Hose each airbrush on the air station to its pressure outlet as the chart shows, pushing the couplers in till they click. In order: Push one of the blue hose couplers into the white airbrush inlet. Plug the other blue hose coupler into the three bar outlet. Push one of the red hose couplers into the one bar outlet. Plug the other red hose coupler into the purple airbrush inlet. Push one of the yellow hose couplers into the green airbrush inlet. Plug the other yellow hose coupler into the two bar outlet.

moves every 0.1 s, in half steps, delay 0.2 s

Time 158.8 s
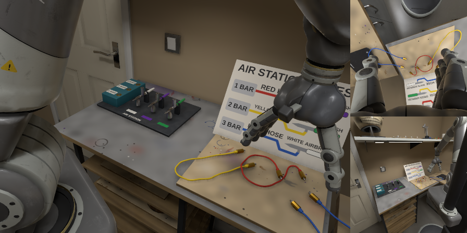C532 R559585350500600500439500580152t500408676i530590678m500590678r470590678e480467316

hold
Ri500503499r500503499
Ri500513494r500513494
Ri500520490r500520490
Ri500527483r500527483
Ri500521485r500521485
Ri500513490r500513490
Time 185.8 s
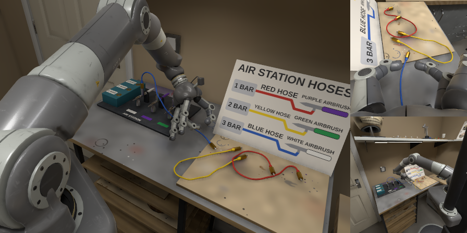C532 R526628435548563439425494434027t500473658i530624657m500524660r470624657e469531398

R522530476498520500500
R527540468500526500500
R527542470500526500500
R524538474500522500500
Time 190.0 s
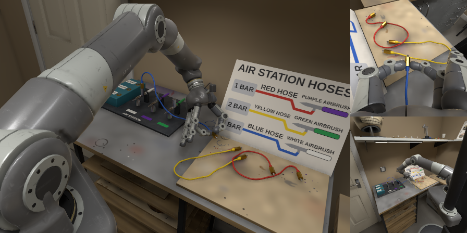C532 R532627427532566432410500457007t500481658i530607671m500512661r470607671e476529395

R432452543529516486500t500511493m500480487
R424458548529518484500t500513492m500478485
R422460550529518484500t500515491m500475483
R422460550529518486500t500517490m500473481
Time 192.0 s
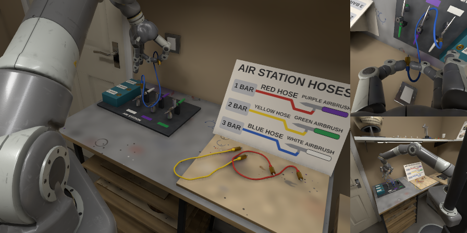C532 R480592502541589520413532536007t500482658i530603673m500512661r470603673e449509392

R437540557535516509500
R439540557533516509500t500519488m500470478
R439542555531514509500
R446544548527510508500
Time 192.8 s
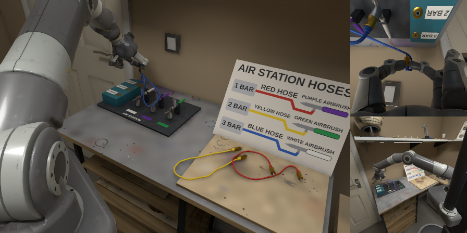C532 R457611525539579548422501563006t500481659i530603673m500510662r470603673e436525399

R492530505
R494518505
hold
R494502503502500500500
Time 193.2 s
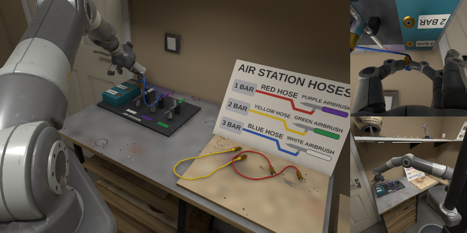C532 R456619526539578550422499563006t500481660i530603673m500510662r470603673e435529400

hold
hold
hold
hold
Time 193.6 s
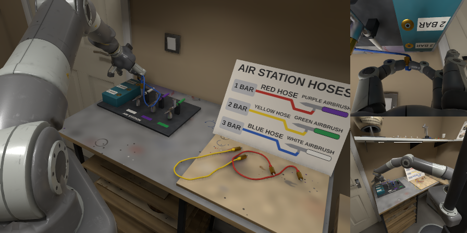C532 R456620526539577550422498563006t500481660i530603673m500510662r470603673e435529400

hold
hold
R496500504
hold
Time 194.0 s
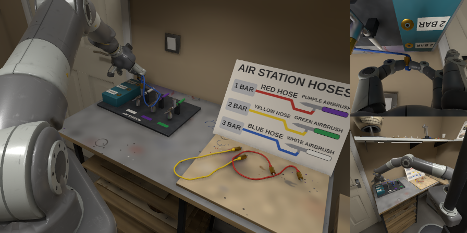C532 R456620526539577550422498563006t500481660i530603673m500510662r470603673e435529400

hold
hold
hold
hold
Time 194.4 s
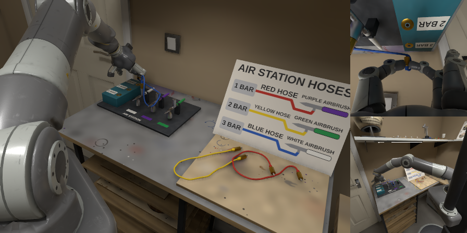C532 R456620526539577550422498563006t500481660i530603673m500510662r470603673e435529400

hold
hold
R500496500502500498500
R502488496504500498500e500480494
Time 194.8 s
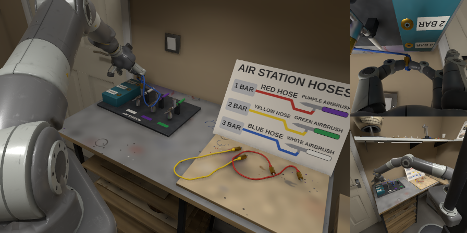C532 R456620526539577550422498563006t500480660i530603673m500510662r470603673e435529400

R507478489508500497500e495464488
R515468483510502495500e484454481
R522462472513502493500e474444474
R529460462513502493500e475438468
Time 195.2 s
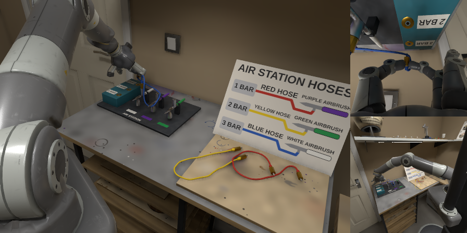C532 R457616525540574554423496563006t500481660i530603673m500510662r470603673e433522398

R538458447508502495500e479432462
R543458437504502496500e483430458
R548458428502502496500t500521487m500472480e490430455
R553458422m500473480r500504497
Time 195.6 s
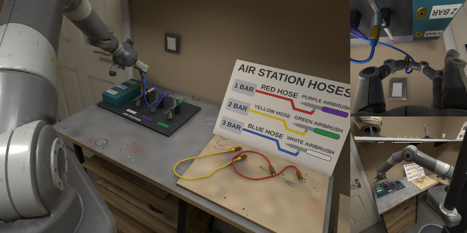C532 R463607516544568559423494564006t500481660i530603673m500510662r470603673e428507389

R553458420m500472479
R551460418t500523485m500470477r500505497
R539468415
R525476412
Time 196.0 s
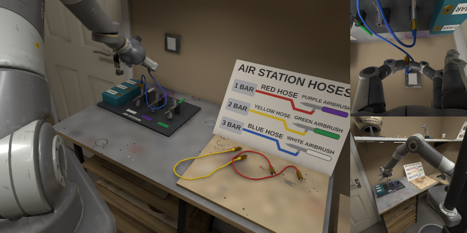C532 R474598499545567560423494564006t500481661i530603673m500510662r470602674e427492377

R508484408
R492492407e450472444
R481500412e456476448
R477506420e478474452
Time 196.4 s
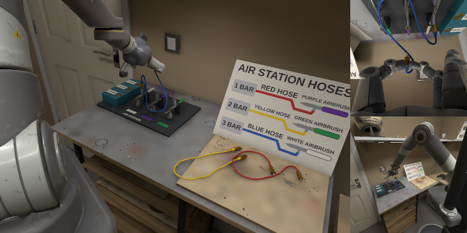C532 R478593479544567560423494564006t500481661i530603673m500510662r470607671e418483365

R475510420e498470452
R471510411e508464447
R464510407e511464445
R455512408
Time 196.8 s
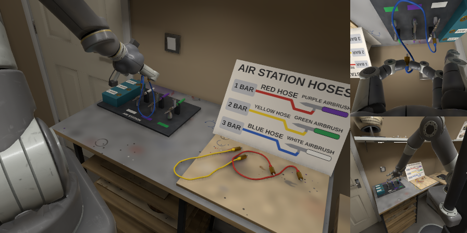C532 R472594460545567559423495564006t500481661i530603673m500510662r470608671e417476353

R451516410e522472450
R449518412e534474457
R451516418e529480466
R454512430e520486474
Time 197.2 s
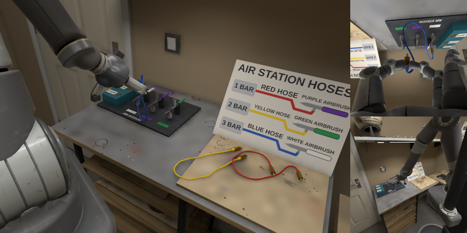C532 R462597440545567559423494564006t500481661i530603673m500510662r470608671e422469341

R460510447e510492481
R475508464
R486506479t500521486m500471478
R493502491t500520487i500504497m500473480
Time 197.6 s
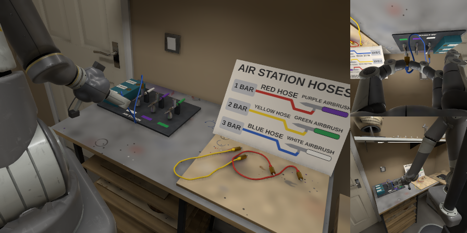C532 R453599425545567559423495564006t500481661i530603673m500510662r470608671e425467336

Rt500516490i500503498m500478485r500498501
Rt500513492i500503498m500483489
Ri500504497
Ri500505497r500499501
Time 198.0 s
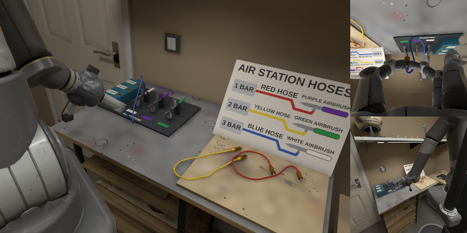C532 R451600424545567559423495564006t500481661i530602674m500510662r470606672e425467336

hold
hold
Ri500504497r500502498
hold
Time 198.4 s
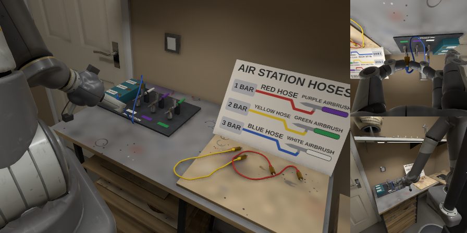C532 R451600424545567559424495564006t500481660i530605672m500510662r470605672e425467336

Rr500502499
R498500500r500496502
Rr500496502
Rr500501499
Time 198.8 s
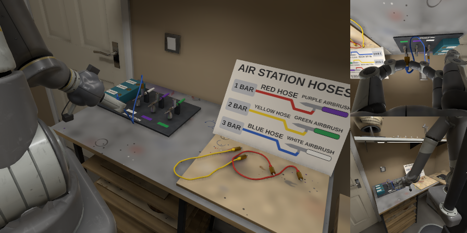C532 R451600424545567559424495564006t500481660i530603674m500510662r470608670e425467336

hold
R502500500
R508490505500502500500
R515476513500504498500
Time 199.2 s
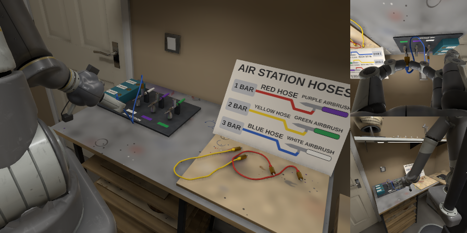C532 R451600424545567559424495564006t500481660i530602674m500510662r470602674e425467336

R528456524502506498500
R539438533502506496500
R547426540502508496500
R551422544504510496500m500481488
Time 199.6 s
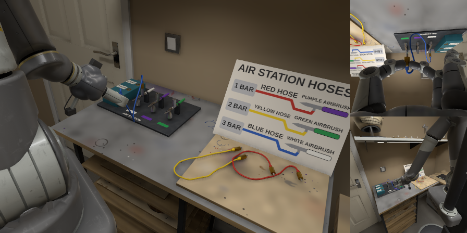C532 R456593428548566558426495567006t500481660i530602674m500510662r470603673e430464332

R550420546504510494500t500515491m500479485
R552422548502510494500t500513492i500505497m500481487r500504497
R554432555502508496500
R557446561502506498500m500483489
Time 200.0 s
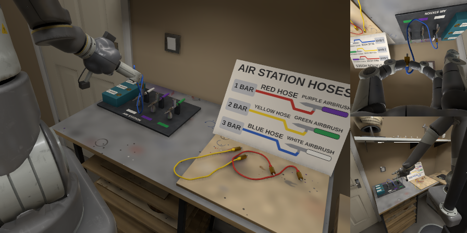C532 R467575438554563556430496572006t500481660i530602674m500510662r470603673e436463328

R560462571
R564474578m500481487
R566482582500500500500t500515491i500501499m500478485e485522561
R563484583t500517490m500476483r500507496e491524565
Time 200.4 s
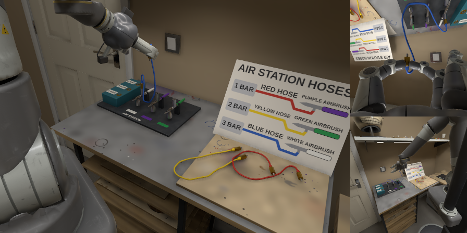C532 R480565452557562554433497574006t500481660i530607671m500510662r470601674e435465336

R559486583500498502500t500519488m500474480e505526567
R555488583t500520487m500471478
R537494587500498500500t500522485m500469475
R513500591
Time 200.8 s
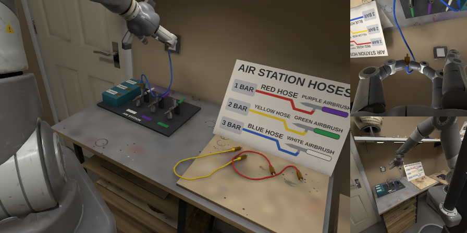C532 R494562470556563553433497574006t500481660i530603673m500510662r470605672e435471351

R486508595
R468514598
R460518597
R456518597504500498500
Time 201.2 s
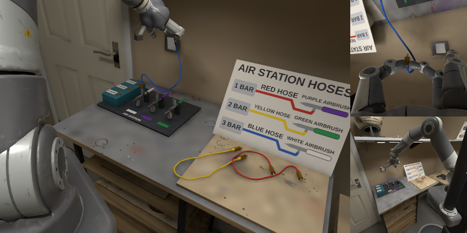C532 R496562491556564553433497574006t500481661i530603673m500510662r470607671e437481367

R456520595
R456524593504496498500
R459540581504492498500
R463556565504488498500
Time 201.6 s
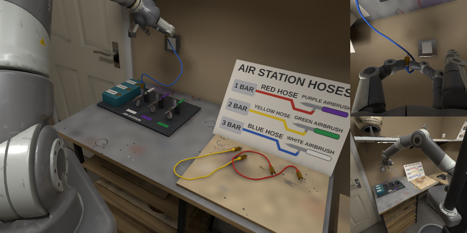C532 R487566512557563553433497574006t500481661i530603673m500510662r470607671e435496383

R464574545504482496500
R467590533504478496500
R464596523504478498500
R458596519504482498500
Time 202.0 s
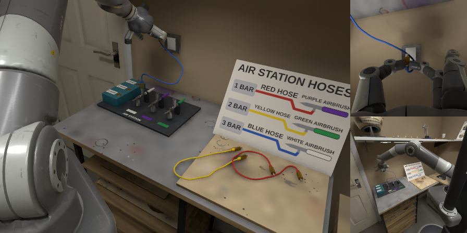C532 R479580525552561560426497567006t500481661i530603673m500510662r470607671e434508391

R445588510502494500500
R432578500500508502500
R426568494498518502500
R431564488496522502500
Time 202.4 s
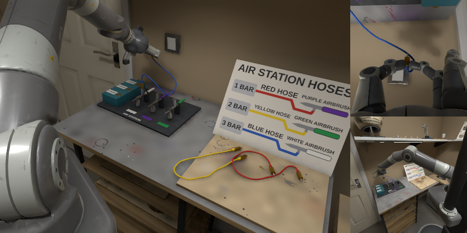C532 R469599529548560565421496562006t500481661i530603673m500510662r470607671e426519395

R447560490498518502500
R468556493498512500500
R486544497500506500500
R498528500t500521486m500470477r500501499
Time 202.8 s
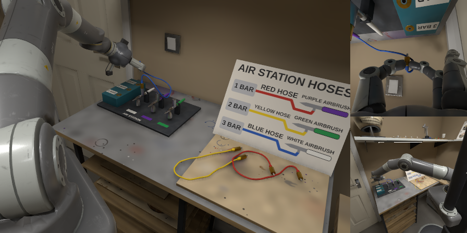C532 R456613527555562556431497572006t500481661i530603673m500510662r470607671e419532398

R500512500t500518489i500503498m500475482r500499500
Rt500514491i500502499m500480486r500498501
Rt500512492i500503498m500482488r500502499
Rt500512493r500505497
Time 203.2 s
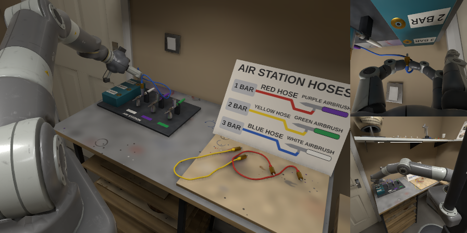C532 R455619527556562555432497573006t500481661i530603674m500510662r470602674e418535399

Ri500504498r500506496
hold
hold
R502508498
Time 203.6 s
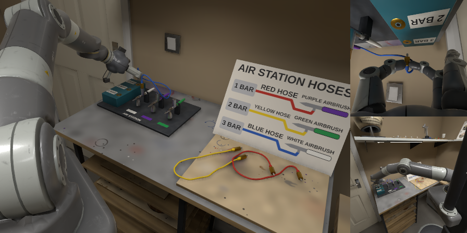C532 R455619527556562555432497573006t500481661i530605673m500510662r470604673e418535399

R502516498i500499501r500505497
R500524498498500500500
R500526500
R500524500i500502499
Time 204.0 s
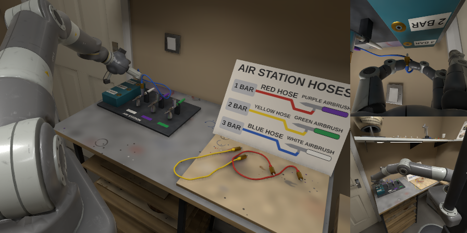C532 R455621527556562555432497573006t500481661i530607671m500510662r470604673e418537399

R500520498
R498512498
R498510496
R498508496
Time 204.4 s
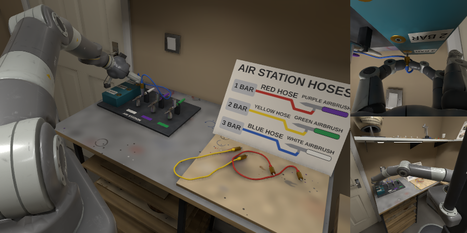C532 R455626527556562555432497573006t500481661i530607671m500510662r470607671e418540400

R498506498
hold
R500500498
hold
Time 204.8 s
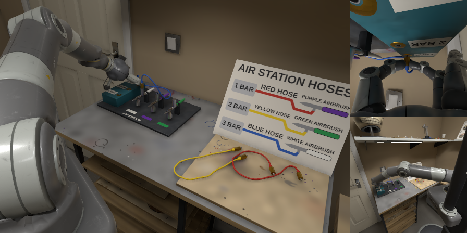C532 R454628526556562555432497573006t500481661i530607671m500510662r470607671e418541400

hold
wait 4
R502504498
R502510498
R500512498t500513492m500481487
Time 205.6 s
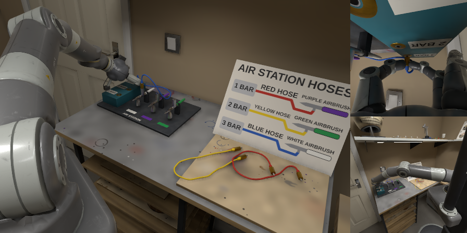C532 R454628526556562555432497573006t500481661i530607671m500510662r470607671e418541400

R502514498t500515491m500478485
Rt500517490m500475482
Rt500518489m500473480
Rt500520487m500471477
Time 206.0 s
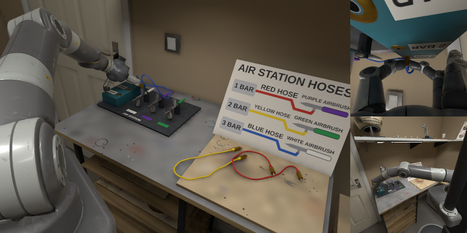C532 R454629526556562555432497573006t500481660i530607671m500511662r470607671e418542400

Rt500522486m500468475
hold
Rm500469475
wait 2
R502518500
R502522500
R502526498
R502532498t500522485m500469476
R502536500
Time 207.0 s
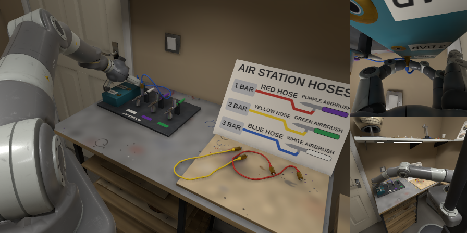C532 R454629526557561555432497573006t500482660i530607671m500511662r470607671e418542400

R502538500
hold
hold
hold
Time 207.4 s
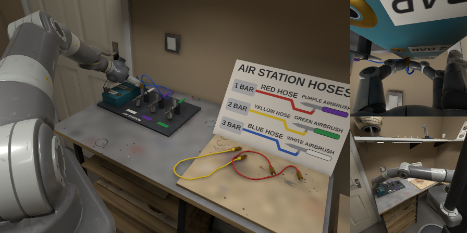C532 R454630526557561555432497573006t500482660i530607671m500511662r470607671e417544400

R502522500
R502512500
R502504498
R502496500
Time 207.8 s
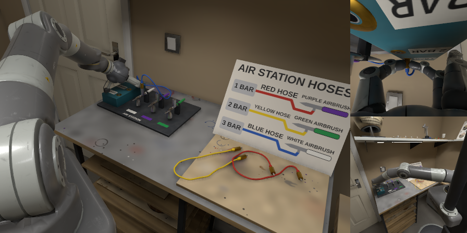C532 R454630526557561555432497573006t500482660i530607671m500511662r470607671e418543400

R502494500
hold
hold
R500498498
hold
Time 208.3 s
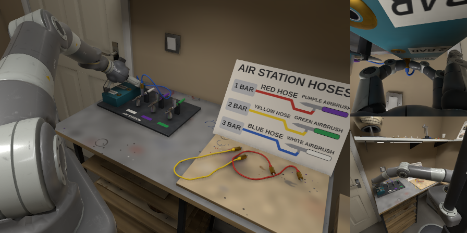C532 R454630526556562555432497573006t500482660i530607671m500511662r470607671e418542400

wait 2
Rt500514492i500501499m500480487
Rt500502499i500501500m500496498
Rt500499500i500501500m500501500
Rt500497500m500503500
Rt500495500m500504500
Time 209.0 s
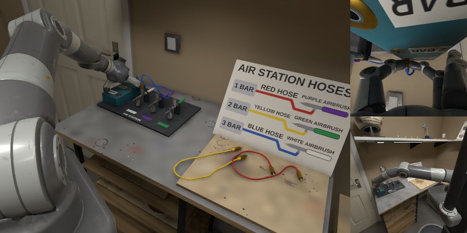C532 R454630526556562555432497573006t500482660i530606671m500511663r470607671e417542400

Rt500494499i500503498m500508499r500503498
R500502500t500490499i500511492m500512498r500508494
Rt500495498i500510493r500511492
Ri500506496m500505499r500508494
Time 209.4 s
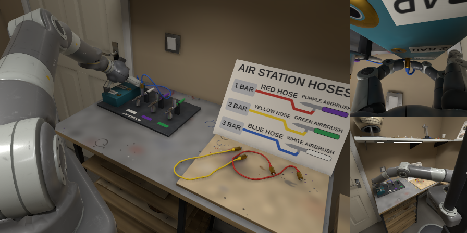C532 R454630526556562555432497573021t500475659i530610669m500519661r470610669e418542400

Rt500501499i500509492
Ri500509492r500505496
Ri500509492r500505495
R500498498r500505495
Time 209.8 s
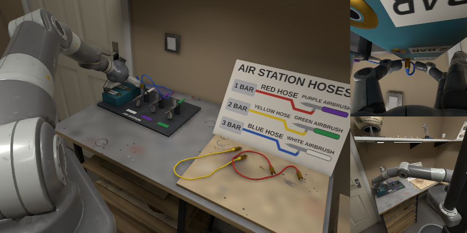C532 R454630526556562555432497573028t500473658i530617664m500524661r470618663e418542400

R496494496r500505496
R493486491i500503497r500508493
R485476485i500503497
R476468480i500503497r500504496
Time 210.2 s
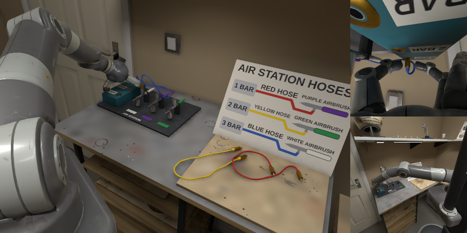C532 R454629525556562555432497573027t500474658i530619662m500524661r470621660e417540399

R467456481498498504500i500503497
R459446487495492510500i500503497
R452434494493488515500r500503497
R452430500488486519500
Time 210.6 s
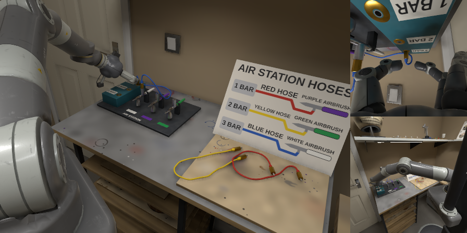C532 R446619521552565556430496571027t500474658i530616664m500524660r470622660e414529395

R460432499486482521500
R481440490482480521500i500506495
R514456475481480516500
R545472460477478512500
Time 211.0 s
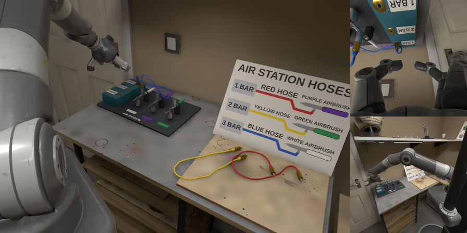C532 R437605520535576554422492562027t500474658i530616664m500524660r470622659e424514392

R571486446475478508500i500505496
R585494439473478506500i500505496
R592498435473478506500i500505496
R592498435473478506500i500504496
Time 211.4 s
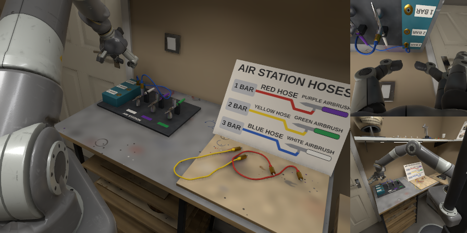C532 R450602509523586545413498549027t500474658i530621660m500524660r470622659e442502388

R592498435471478506500
R592498435472480504500i500503497
R594498435474480504500
R592498435473478506500i500505496
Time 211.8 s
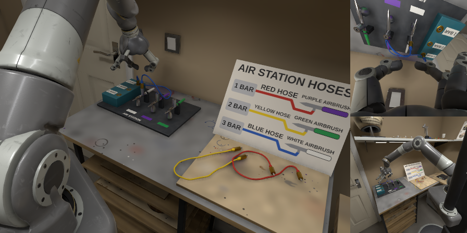C532 R470601495514594531406503533027t500474658i530621660m500524660r470622659e460497383

R592498435471480506500
R593500437472480504500i500502498
R591500437472478504500
R577500446476482504500
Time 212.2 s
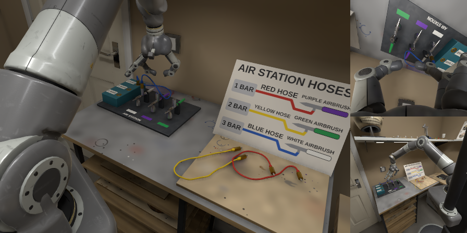C532 R489601480508599514401505516027t500474658i530625656m500524660r470622659e473497379

R542500471
R513502491
hold
hold
